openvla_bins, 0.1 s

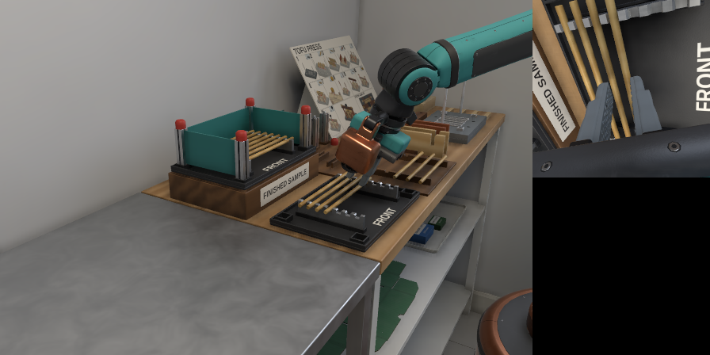R 188 -3 1017, -30 79 53, 78 53 -35, 20. Base. Camera 439, -1 -93 -36

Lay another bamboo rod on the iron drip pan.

139 123 141 124 131 123 45 128 128 128
